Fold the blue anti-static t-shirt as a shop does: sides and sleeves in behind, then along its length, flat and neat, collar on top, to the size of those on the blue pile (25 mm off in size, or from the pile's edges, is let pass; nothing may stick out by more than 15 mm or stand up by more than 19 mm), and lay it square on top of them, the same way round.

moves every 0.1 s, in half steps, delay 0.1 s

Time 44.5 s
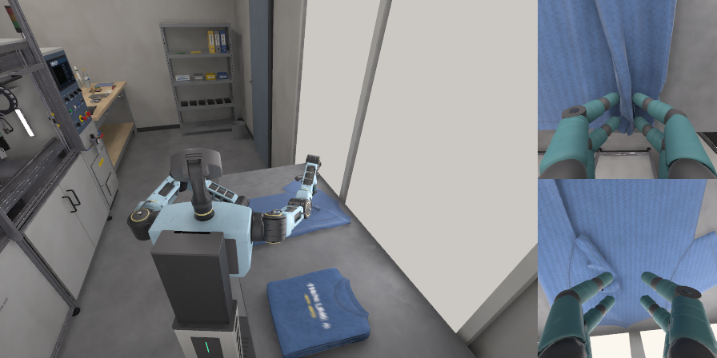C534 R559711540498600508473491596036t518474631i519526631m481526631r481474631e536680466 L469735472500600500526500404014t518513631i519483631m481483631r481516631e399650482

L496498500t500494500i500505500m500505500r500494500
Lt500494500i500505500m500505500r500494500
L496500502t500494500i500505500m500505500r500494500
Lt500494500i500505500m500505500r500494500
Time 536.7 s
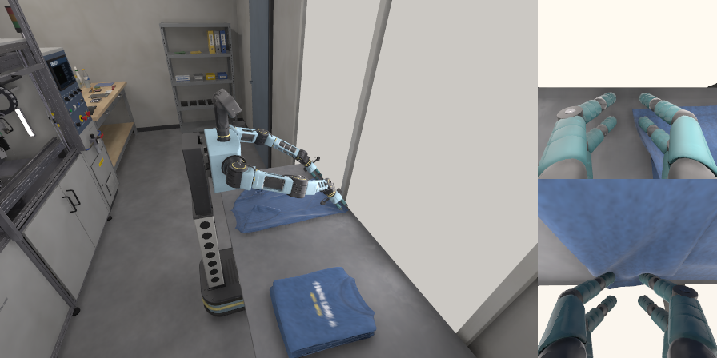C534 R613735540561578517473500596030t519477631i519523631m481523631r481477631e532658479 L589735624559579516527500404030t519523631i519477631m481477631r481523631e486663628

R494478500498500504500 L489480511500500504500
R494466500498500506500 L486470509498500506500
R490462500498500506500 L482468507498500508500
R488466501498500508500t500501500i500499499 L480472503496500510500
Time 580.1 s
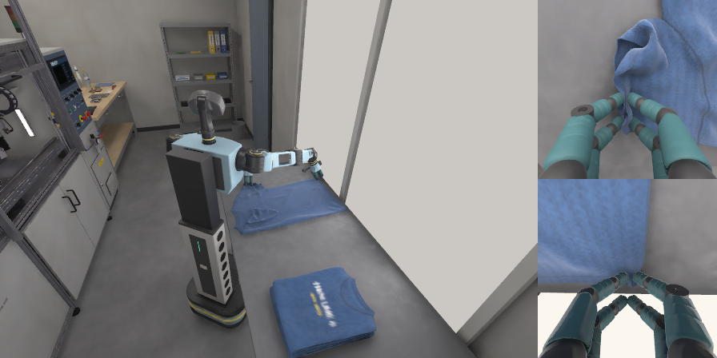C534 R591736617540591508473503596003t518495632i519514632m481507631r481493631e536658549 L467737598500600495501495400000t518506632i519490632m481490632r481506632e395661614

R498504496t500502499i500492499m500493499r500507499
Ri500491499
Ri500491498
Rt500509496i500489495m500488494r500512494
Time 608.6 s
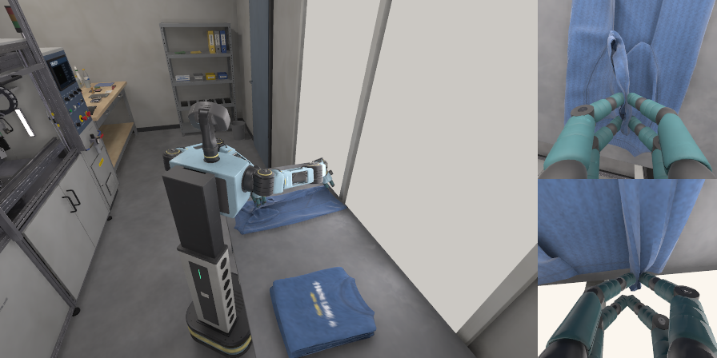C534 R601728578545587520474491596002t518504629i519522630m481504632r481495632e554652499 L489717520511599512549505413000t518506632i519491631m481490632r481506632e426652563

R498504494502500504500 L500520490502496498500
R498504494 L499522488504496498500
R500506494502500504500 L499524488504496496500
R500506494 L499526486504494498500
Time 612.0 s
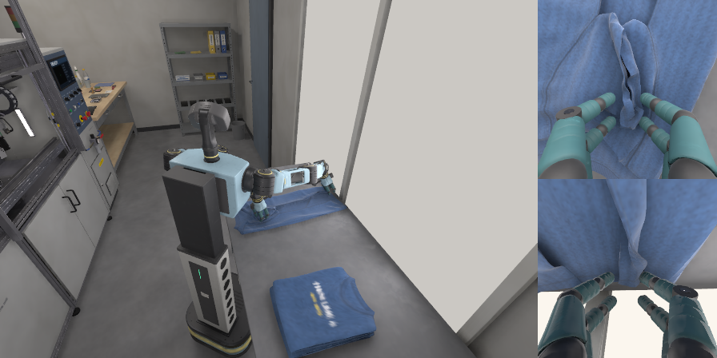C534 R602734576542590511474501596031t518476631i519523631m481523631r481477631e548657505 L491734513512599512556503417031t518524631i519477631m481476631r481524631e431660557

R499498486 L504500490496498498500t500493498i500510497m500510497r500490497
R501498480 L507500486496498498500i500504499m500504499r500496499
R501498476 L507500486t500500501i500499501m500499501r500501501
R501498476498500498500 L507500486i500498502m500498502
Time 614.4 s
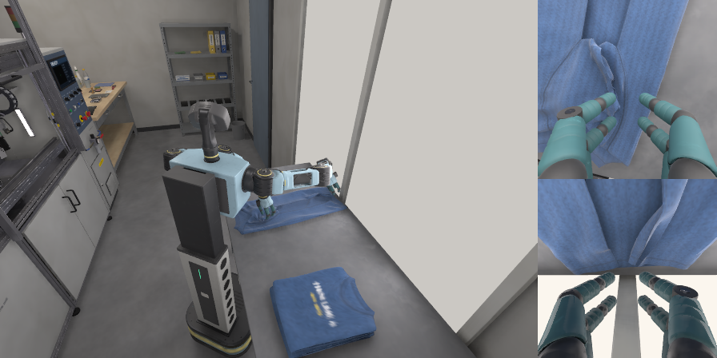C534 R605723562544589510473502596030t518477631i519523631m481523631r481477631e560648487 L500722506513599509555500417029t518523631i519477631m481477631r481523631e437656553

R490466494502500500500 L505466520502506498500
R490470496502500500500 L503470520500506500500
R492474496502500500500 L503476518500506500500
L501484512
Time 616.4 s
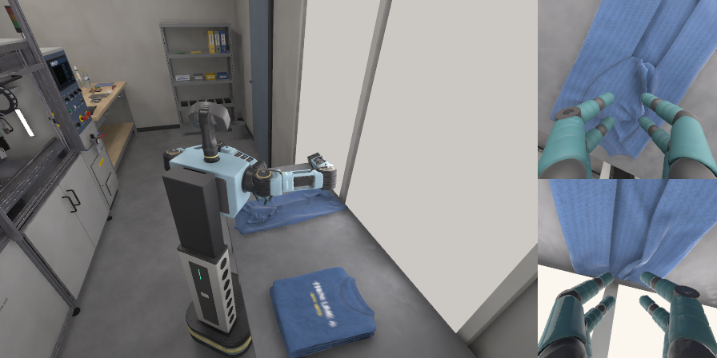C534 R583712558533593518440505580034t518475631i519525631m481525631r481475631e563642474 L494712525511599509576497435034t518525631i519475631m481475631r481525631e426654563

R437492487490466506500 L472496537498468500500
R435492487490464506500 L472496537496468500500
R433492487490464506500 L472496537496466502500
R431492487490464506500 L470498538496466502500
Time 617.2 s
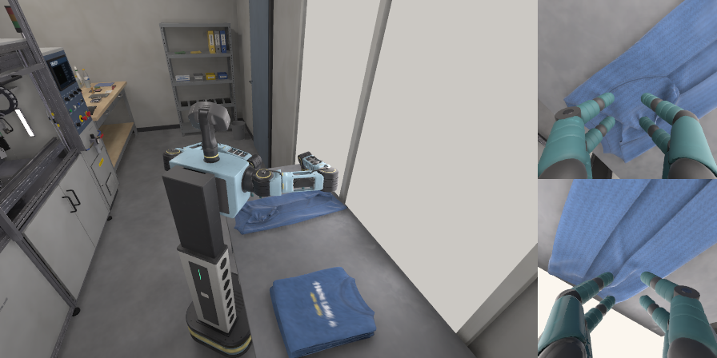C534 R560710554517597518412507546034t518475631i519525631m481525631r481475631e564641470 L485712538506600508596496471034t518525631i519475631m481475631r481525631e415655570

R431496487488460509500e499492512 L468498534496462502500
R431496489490460506500 L468498532496462500500
R431498487490460506500 L468498532496462500500
R431498489490458504500 L467498530496464502500
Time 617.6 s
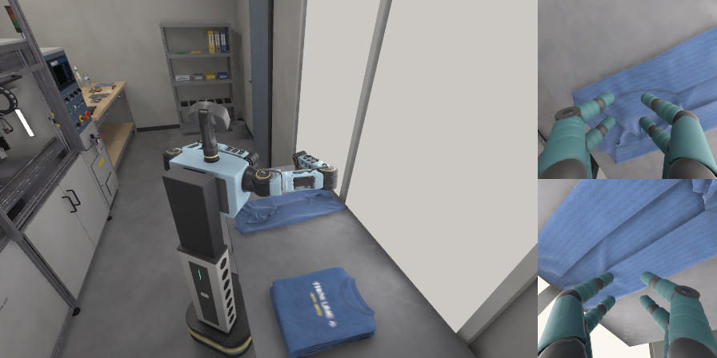C534 R548710552509598515403505523034t518475631i519525631m481525631r481475631e564640471 L479711544504600506600496493034t518525631i519475631m481475631r481525631e408655572

R431498489492458502500 L467498528496464502500
R431498489494458500500 L469500528498462502500
R433500489494458500500 L469500526498462500500
R433500489494458500500 L469500526498462500500
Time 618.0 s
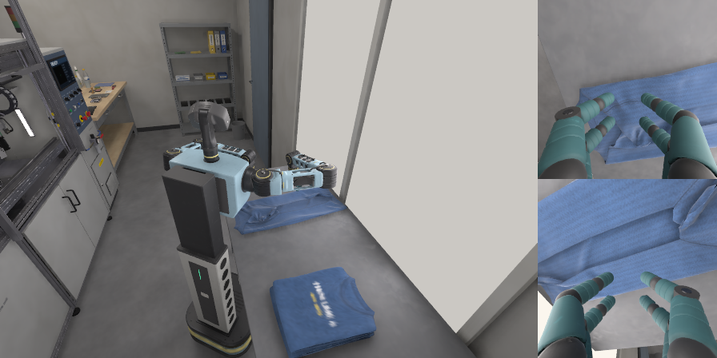C534 R536710550504599512400505497034t518475631i519525631m481525631r481475631e563640474 L474711549502600505599497516034t518525631i519475631m481475631r481525631e402656574

R435500491494458500500 L467500524498464500500
R433502491496458498500 L467502522498464500500
R435502491496458498500e493494530 L467502522498464500500
R437504491496460498500e490492537 L467502520498464500500
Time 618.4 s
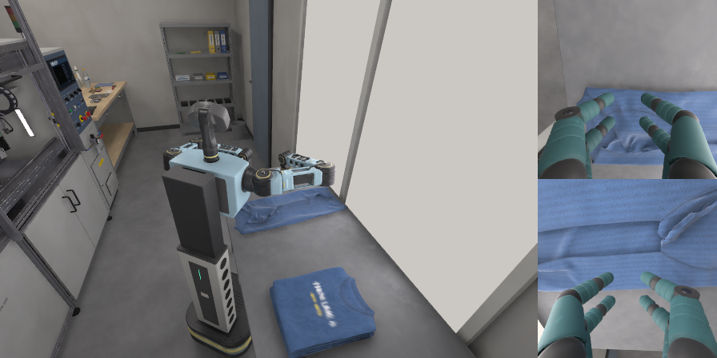C534 R525711549502599510404505472034t518475631i519525631m481525631r481475631e563640478 L469712553501600504593497538034t518525631i519475631m481475631r481525631e396657575

R439502491496460500500 L465502518498464500500
R441502491496462500500 L467504518498464500500
R444504493496462500500 L467504516498466500500
R444504493496462498500 L469504516500468500500
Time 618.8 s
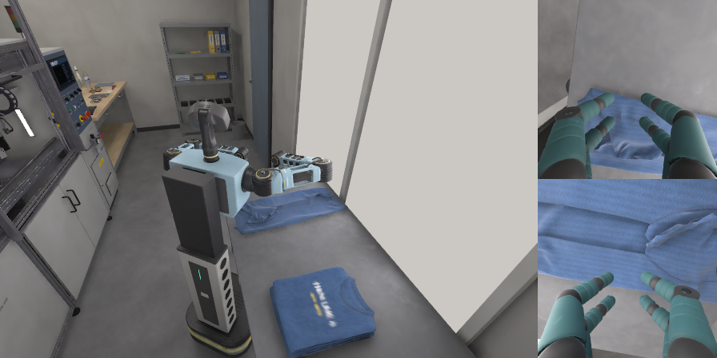C534 R515711547501600508414505450034t518475631i519525631m481525631r481475631e561639484 L463712557501600503582498557034t518525631i519475631m481475631r481525631e390657575

R446504493496462498500 L469504514500468500500
R448504493496464498500 L469504512498468500500
R452506494496466500500 L468504510498468500500
R454506494496468500500 L470504509498470500500
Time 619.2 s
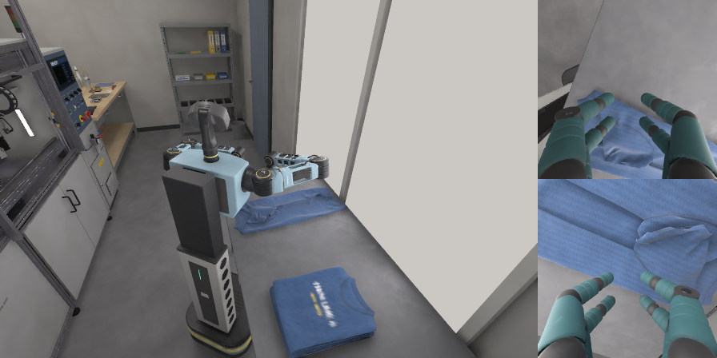C534 R506712546500600505427504431034t518475631i519525631m481525631r481475631e559639490 L458713559501600502569498572034t518525631i519475631m481475631r481525631e384658575

R456506494496468500500 L472504507498472502500
R458506494496470500500 L474504507498474502500
R460504496496470500500 L476504505498476500500
R462504496498472500500 L476504505500476500500
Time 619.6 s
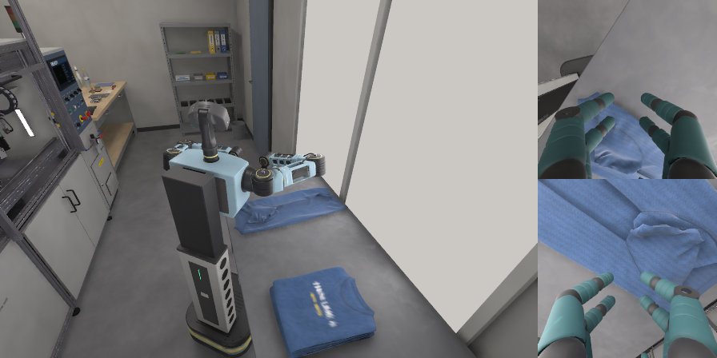C534 R498713545500600503442502419034t518475631i519525631m481525631r481475631e556640496 L453714561500600501556499583034t518525631i519475631m481475631r481525631e379659574

R464504496498474500500 L476504503500478500500
R466506496498476500500e479498529 L478504503500478500500
R470506495498478498500 L480504503498480500500
R474504497498482498500 L484502503498482500500
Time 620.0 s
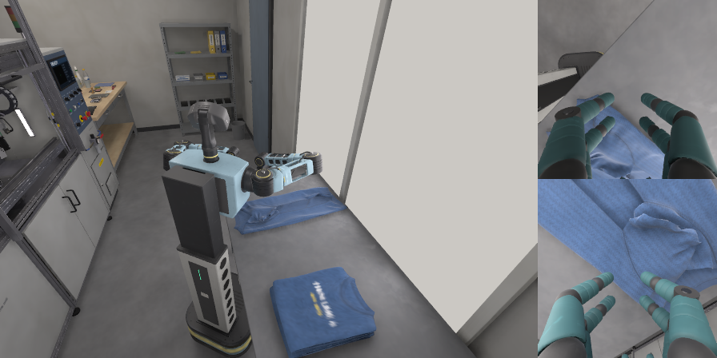C534 R492715545500600501456501410034t518475631i519525631m481525631r481475631e553640501 L449715562500600501544499590034t518525631i519475631m481475631r481525631e374659574

R484502497498488500500 L488500501
hold
hold
hold
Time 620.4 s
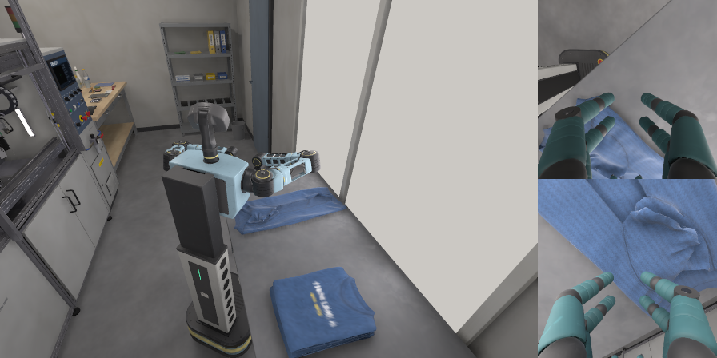C534 R489715545500600500462500408034t518475631i519525631m481525631r481475631e551640504 L448715562500600500538500593034t518525631i519475631m481475631r481525631e372660573

hold
hold
L500500498
R502500498 L502500498
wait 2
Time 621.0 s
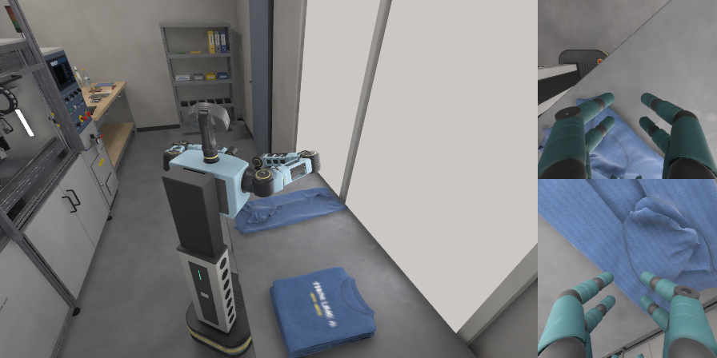C534 R489715545500600500462500408034t518475631i519525631m481525631r481475631e551640504 L448715562500600500538500592034t518525631i519475631m481475631r481525631e372660573

hold
hold
B500501498
B499504491
B497508481
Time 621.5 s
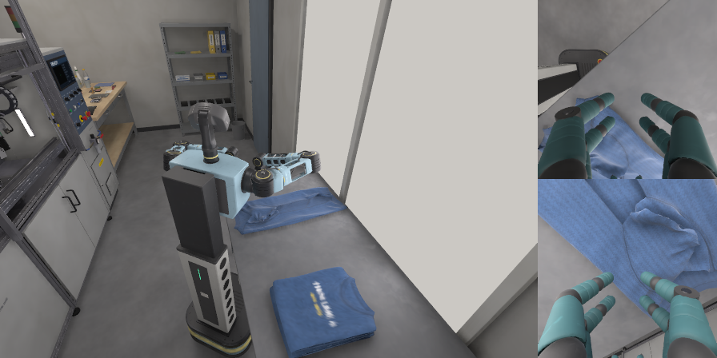C534 R490715545500600500461500408034t518475631i519525631m481525631r481475631e551640504 L448715562500600500539500592034t518525631i519475631m481475631r481525631e372660573

B496512470
B495516460
B494519452
B494522444
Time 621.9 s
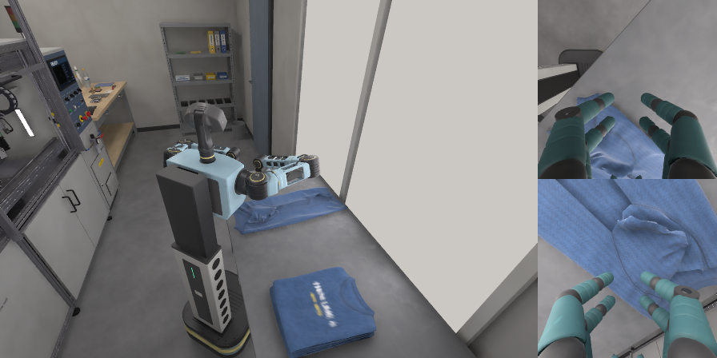C534 R491715539500600500452500412034t518475631i519525631m481525631r481475631e548640494 L451715561500600500548500588034t518525631i519475631m481475631r481525631e376660579

B493526437
B492528431
B492530427
B492532423
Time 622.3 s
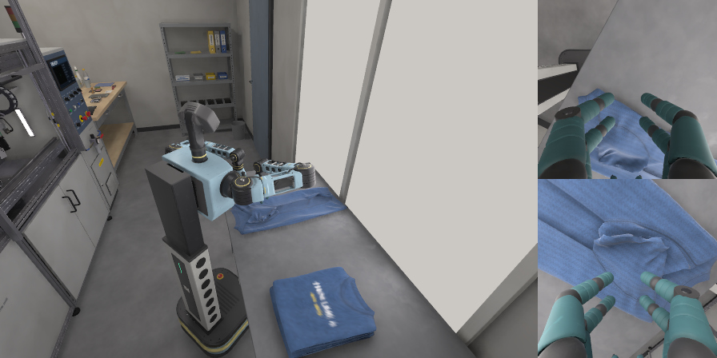C534 R492715529500600500436500423034t518475631i519525631m481525631r481475631e540640474 L457715558500600500564500577034t518525631i519475631m481475631r481525631e387660589

B492533421
B492532420
B492532421
B492531423
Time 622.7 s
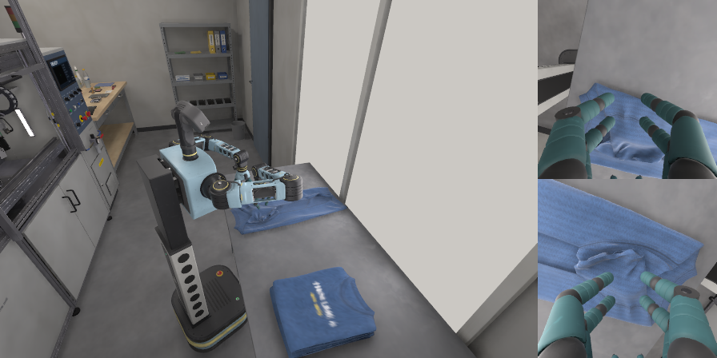C534 R490715516500600500419500441034t518475631i519525631m481525631r481475631e524640452 L463715552500600500581500559034t518525631i519475631m481475631r481525631e402660600

B492530426
B492528431
B493526437
B494523444
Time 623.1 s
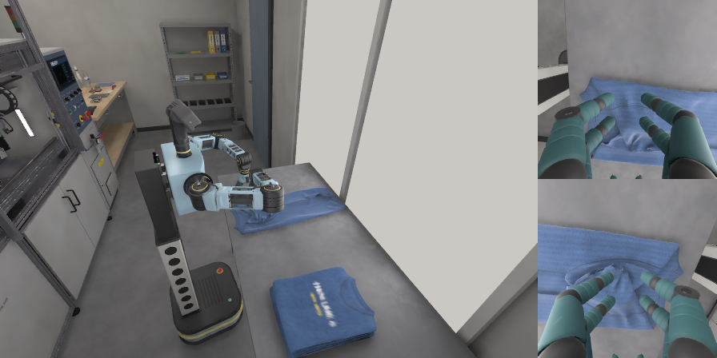C534 R485715505500600500408500460034t518475631i519525631m481525631r481475631e504640435 L467715546500600500591500540034t518525631i519475631m481475631r481525631e419660606

B494519452
B495515461
B496512470
B498508480
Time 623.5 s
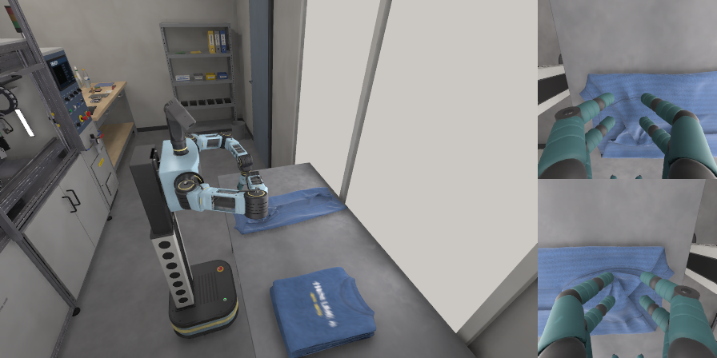C534 R482715499500600500404500473034t518475631i519525631m481525631r481475631e489640426 L470715542500600500596500527034t518525631i519475631m481475631r481525631e430660608

B499504490
hold
hold
hold
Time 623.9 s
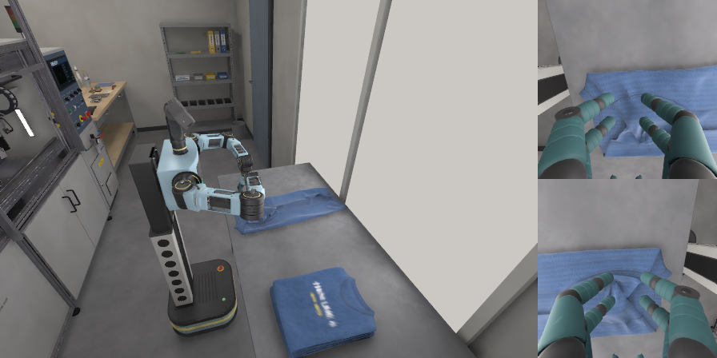C534 R481715498500600500403500475034t518475631i519525631m481525631r481475631e485640424 L470715541500600500597500525034t518525631i519475631m481475631r481525631e434660608

hold
hold
R496506500 L496506498
R494514498 L492514496
R494522498 L490522496
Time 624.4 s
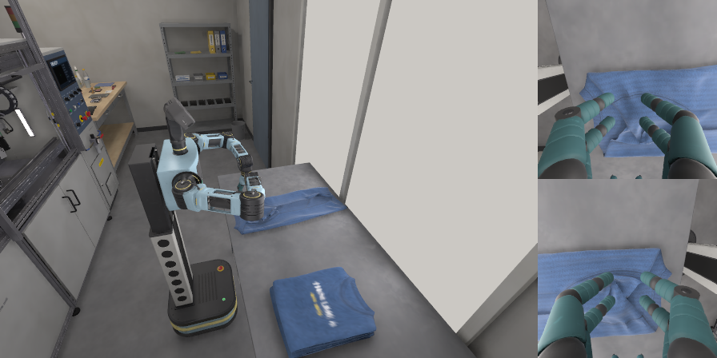C534 R481715498500600500403500475034t518475631i519525631m481525631r481475631e485640424 L470715541500600500597500525034t518525631i519475631m481475631r481525631e433660608

R492526498500498500500 L488526495500498500500
R492530498 L488530495
R492534498 L488532495
R492536496 L488536497
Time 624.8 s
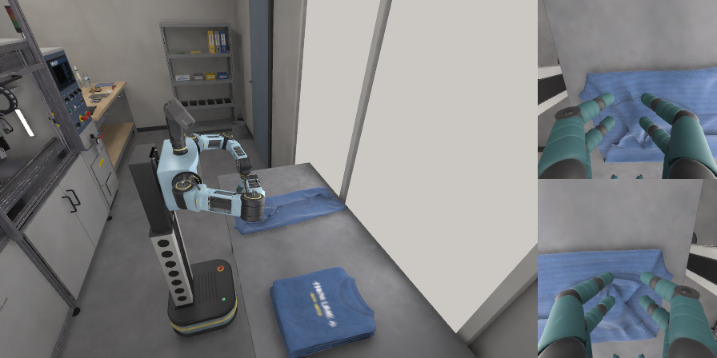C534 R480720497500600500403500474034t518475631i519525631m481525631r481475631e485642425 L468720540500600500597500526034t518525631i519475631m481475631r481525631e433663608

R492538496500498500500 L488536497500498500500
R492538498 L490538496
R494538498 L492538496
R494538498 L492538498500498498500
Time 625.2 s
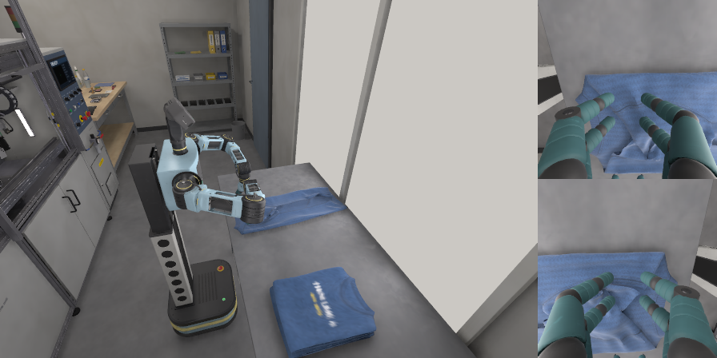C534 R479727497499600500404499474034t518475631i519525631m481525631r481475631e485646426 L467726540499600500596500526034t518525631i519475631m481475631r481525631e432665608

R494536498 L494536498
R494532498 L494534498
R496530498 L496532498500500500500
R496526498 L496528498
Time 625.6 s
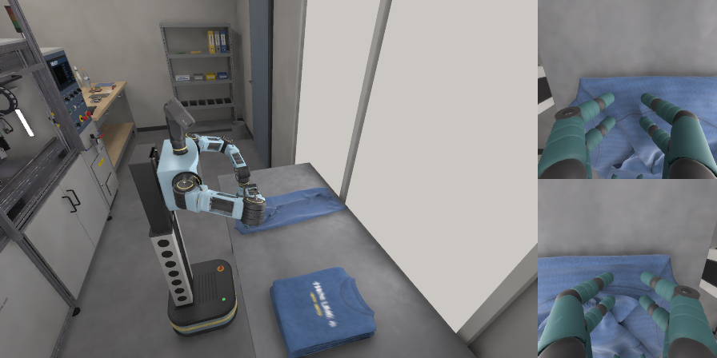C534 R478733497499600500404499474034t518475631i519525631m481525631r481475631e486649427 L466733540500600500596500527034t518525631i519475631m481475631r481525631e431668607

R498522500 L496522500
R498514500 L498514500
hold
hold
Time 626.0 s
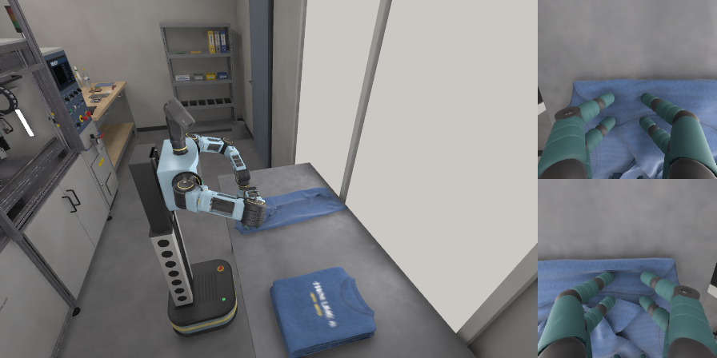C534 R478737497500600500404500474034t518475631i519525631m481525631r481475631e485651428 L465737540500600500596500527034t518525631i519475631m481475631r481525631e431670606

hold
hold
R494504498r500500501 L494504498
R490504496t501501500m500501500 L490504496
R484504495 L486504497i500499500
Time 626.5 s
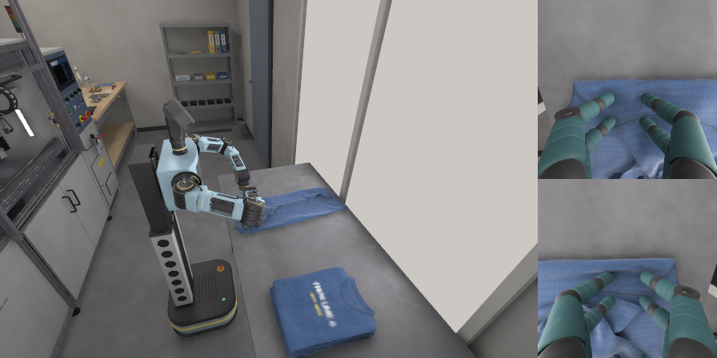C534 R478737497500600500404500474034t518475631i519525631m481525631r481474631e485651427 L465737539500600500596500527033t518525631i519476631m481475631r481525631e431670606

R480504495i500501500 L482504495
R478504493e500500504 L478504495
R476504493r500502500e500500504 L476504493
R474504491e500500502 L476504493i500497501r500500501
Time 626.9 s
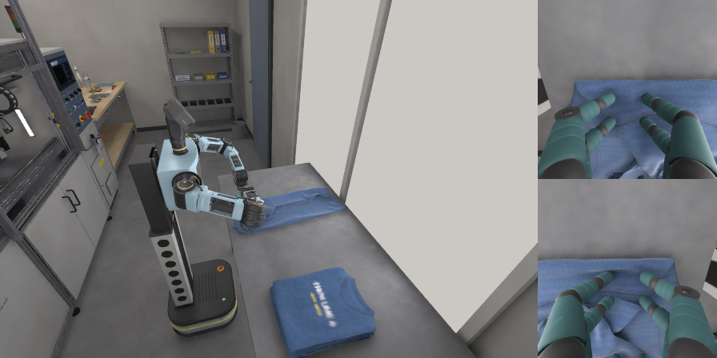C534 R475737496500600500404500474033t519475631i519524631m481525631r481474631e485651427 L463737539500600500596500527033t518526631i519476631m481476631r481525631e430670607

R474504491t499501500i500502500 L476504493t500499500m500498501
R474504491r500503500 L474504493
R474504491 L474504493i500497501r500499500
R472504491 L472504493i500497501
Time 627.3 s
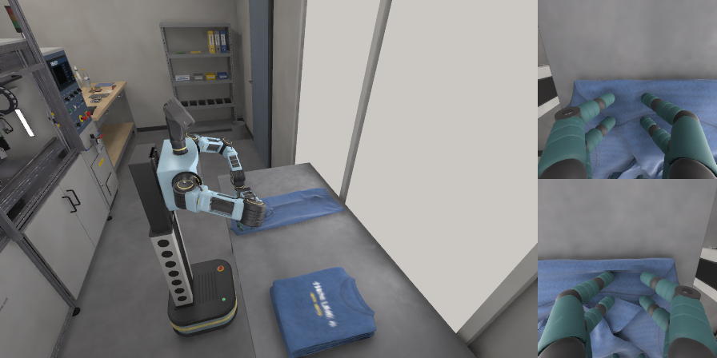C534 R471737495500600500404500474033t518475631i519525631m481525631r481474631e485651427 L459737538501600500596500527033t518525631i519476631m481475631r481526632e429671607

R472504491 L472504493t501499500i500497501r500498500
R472504491 L472504493m500499500
R472504491i500501501 L474504493i500497501
R474504491 L476504495t500499500
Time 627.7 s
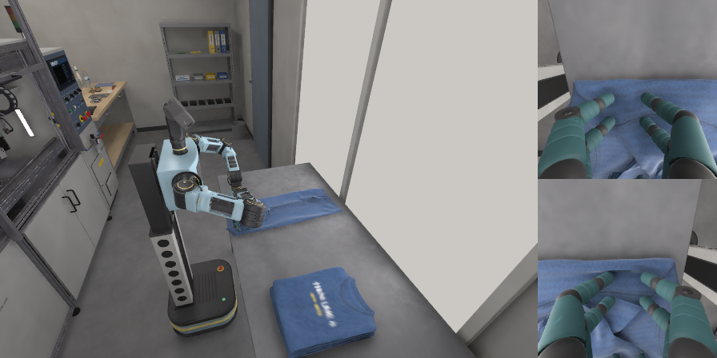C534 R467737494500600500404500474034t518475631i519525631m481525631r481475631e485651426 L455737536500600500596500527034t519525631i519475631m481475631r481525631e429672607

R474504491 L476504495
R476504491 L478504495r500499499
R478504491t501500501 L478504493
R480504493 L480504495
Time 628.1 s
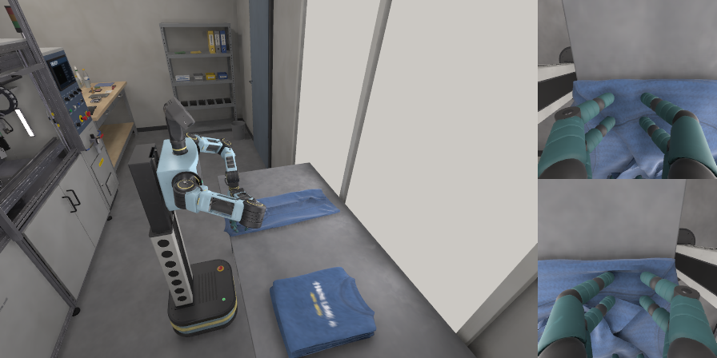C534 R463737493500600500404500473033t518475631i519525631m481525631r481475631e485652426 L451737536500600500596500527033t519525631i519475631m481475631r481525631e428672608

R484504495m500501501 L482504495t499500500
R488504495t500500499
Ri500502500
Lm500498500
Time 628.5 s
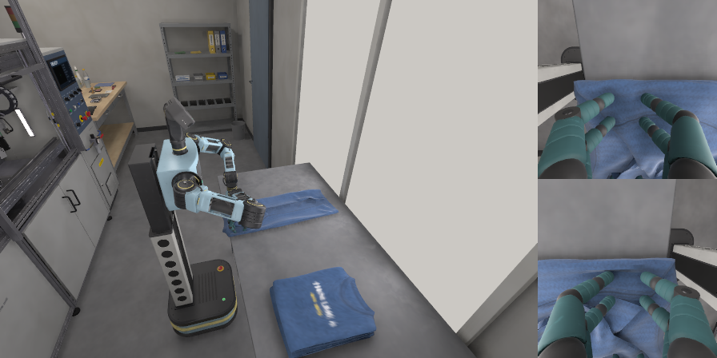C534 R461737492500600500404500473034t519475631i519525631m481525631r481475631e485652426 L449737535500600500596500527034t518525631i519475631m481475631r481524631e427673607

hold
Rm500501500 Lr500500501
Lm500499500r500501501
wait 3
R498490498 L498498500t501502500i500495500m500497500r500503500
R498478498t499500501i500501501 L498492500t501503500i500493500m500496500r500504500
R500470500500498500500 L498486500t501504500r500504500
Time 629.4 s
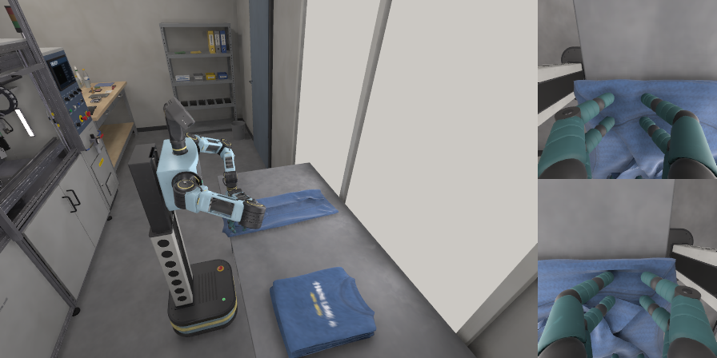C534 R461737492500600500404500473034t519475631i519526631m481525631r481475631e485652426 L449737535500600500596500527035t518525631i519474631m481474631r481525631e427673607

R500468502500494500500i500499500r500500499 L498480500t500503500m500499500r500503500
R504474506500488500500m500499500r500499500 L498478500t500501500i500501500r500501500
R509478512500484500500t501500499 L498478500
R515484519500482500500r500499500 L500478500i500503500r500499500e506486504
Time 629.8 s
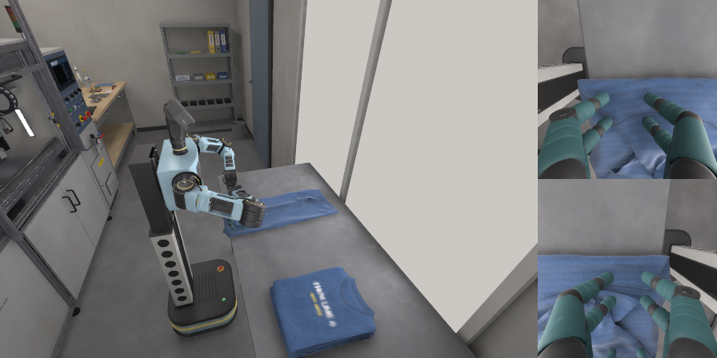C534 R461732492500600500404500470035t518475632i519526631m481526631r481476631e485650425 L449734535500600500596500527044t519529631i519469631m481471631r481529631e428672608

R519486525500480498500 L500478502
R525488529500478498500 L500478504
R528490531500478500500 L502478506
R529492529500478500500 L504478508
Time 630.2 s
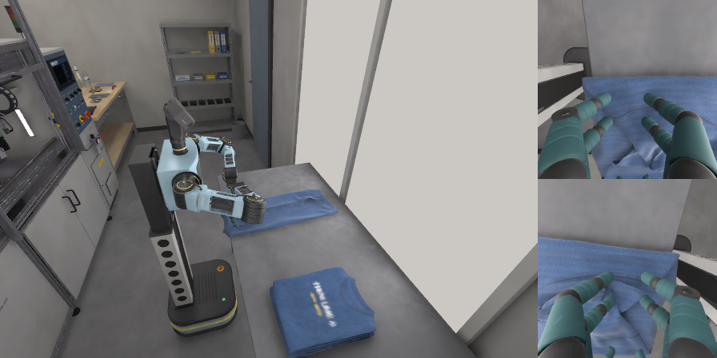C534 R465729496500600500409500459034t519475631i519525631m481525631r481475631e486648428 L449730535500600500596500527041t519529631i519471631m481471631r481528631e428670609

R531496524500476500500 L508478510
R533498518500476500500 L511478513
R535502514500476500500 L513478517
R535506512500478498500 L517480521
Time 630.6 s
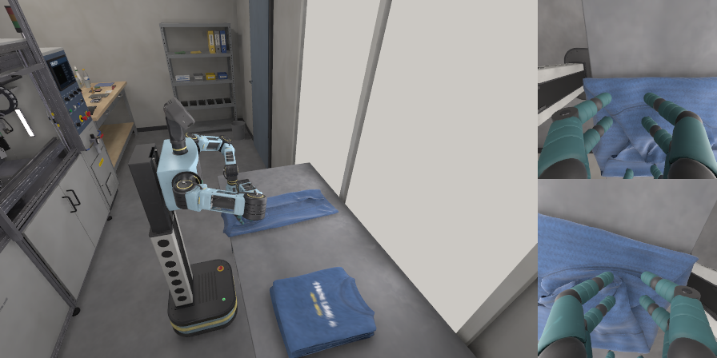C534 R470728501499600500415499447034t519475631i519525631m481525631r481475631e487647431 L451726537500600500596500527041t519529631i519472631m481471631r481528631e428667610

R533510512502478498500e502494510 L519480523
R528512509502480498500 L521480523
R524514507502480500500 L521480525
R520522499500486500500 L525480525
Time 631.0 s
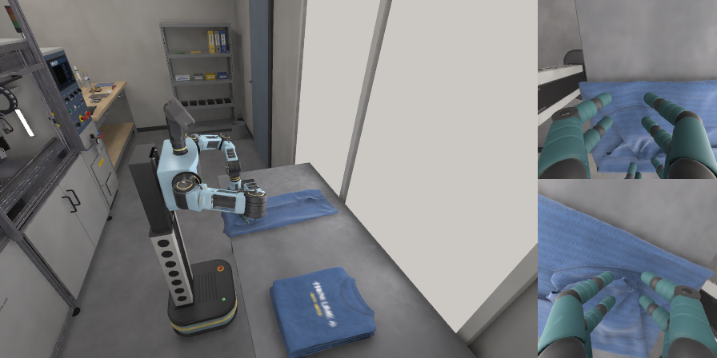C534 R476730503500600500423500436034t519475631i519525631m481525631r481475631e487646433 L454723541500600500596500527041t519529631i519472631m481471631r481528631e427665612

R518530491 L525482525
R513532487 L525486523
R513530485 L525486521
R506520490 L525488517
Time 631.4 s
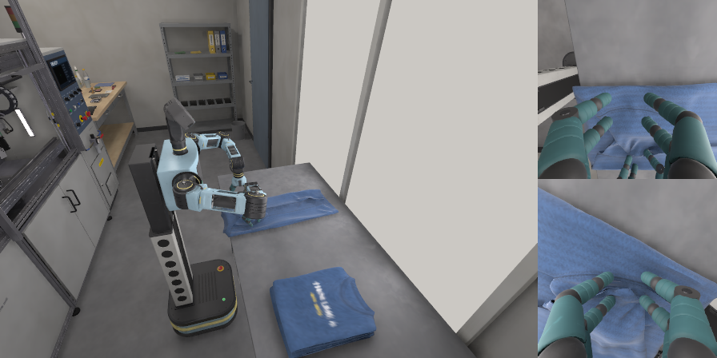C534 R480734503500600500428500431034t519475631i519525631m481525631r481475631e487648433 L459720546500600500596500527041t519529631i519472631m481471631r481528631e425662614

R502508494 L525488517
R500492496 L525488517
R500482498m500501500 L525488517
R500476498 L527488515
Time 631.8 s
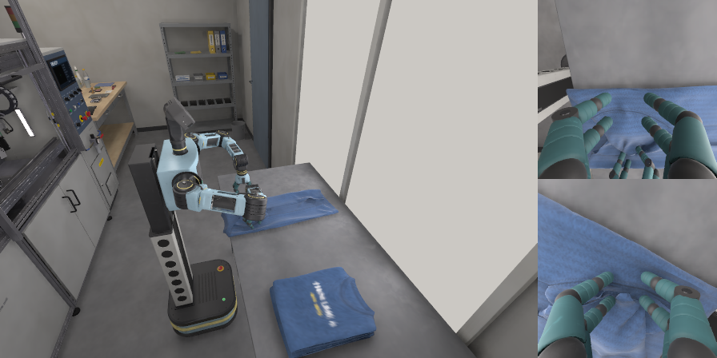C534 R481736502500600500428500431034t519475631i519525631m481525631r481475631e487649432 L463718549500600500596500527041t519529631i519472631m481471631r481528631e425661615

R500474500 L527488515
R500476506 L527490515
R505480514 L527490517
R509484526 L527490517
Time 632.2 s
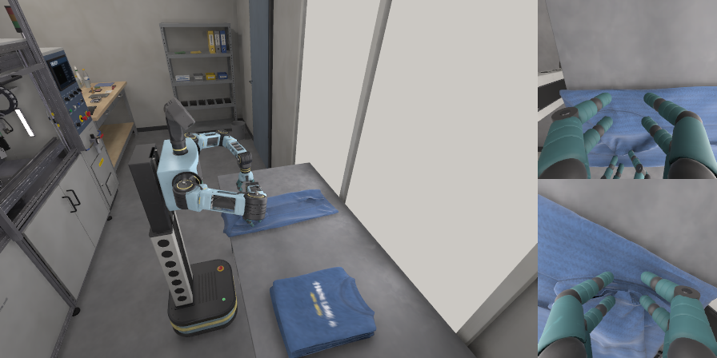C534 R481732502500600500427500431034t519475631i519525631m481525631r481475631e487647432 L468716552500600500596500527041t519529631i519472631m481471631r481528631e425660615

R516486535 L527490515
R520488543 L527492515
R522492547 L527492513
R524496545 L527492513
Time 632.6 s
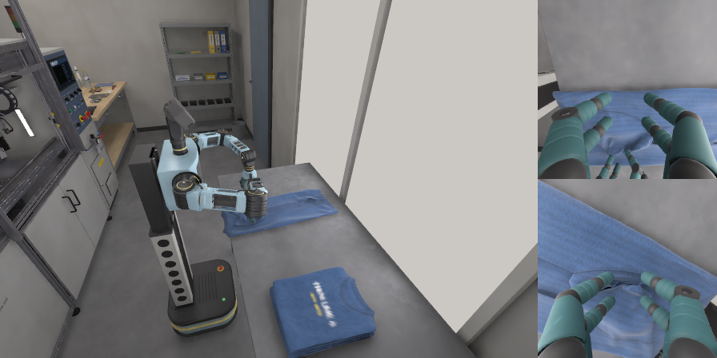C534 R484730507500600500427500431034t519475631i519525631m481525631r481475631e487646436 L473714555500600500596501527041t519529631i519472631m481471631r481528631e426659615

R526500543 L525494513e508488498
R528504539 L525494513
R528510533 L525494511
R523514521 L525494511
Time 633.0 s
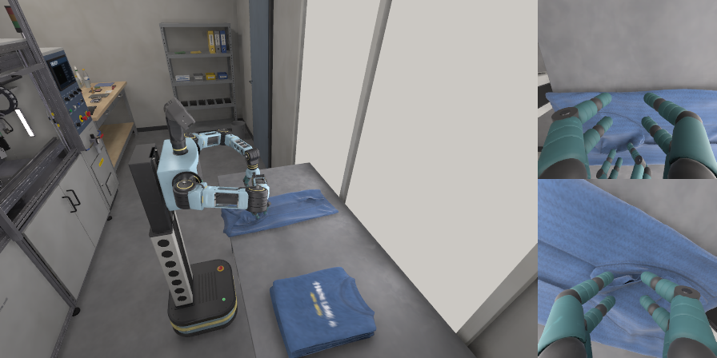C534 R489730515500600499428499431034t519475631i519525631m481525631r481475631e488648444 L478713557500600500596500527041t519529631i519472631m481471631r481528631e427657614

R518518507 L524496509
R514524495 L522498509
R511526487 L520498507
R511524485 L520498507
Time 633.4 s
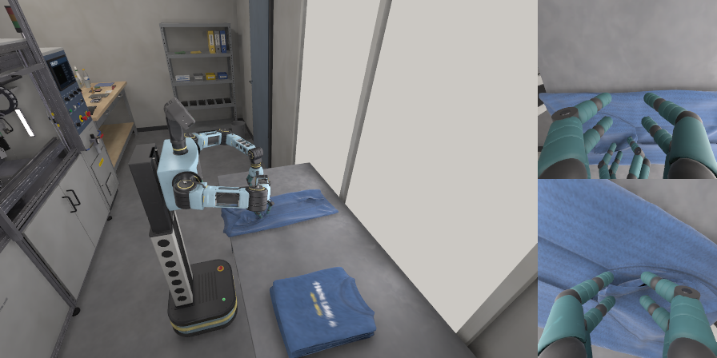C534 R493733518500600500427499431034t519475631i519525631m481525631r481475631e488650447 L483713559500600500596500527041t519529631i519472631m481471631r481528631e429656613

R509520488 L518496507
R506514492 L518498507
L514498505
Rr500499501 L510498502
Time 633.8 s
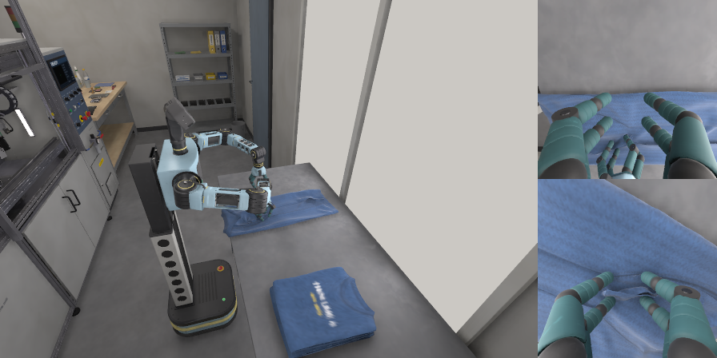C534 R494736516500600500427500431034t519475631i519525631m481525631r481476631e487652446 L486713561500600500596500527041t519529631i519472631m481471631r481528631e430656612

hold
hold
Rm500499500
hold
Rr500498501
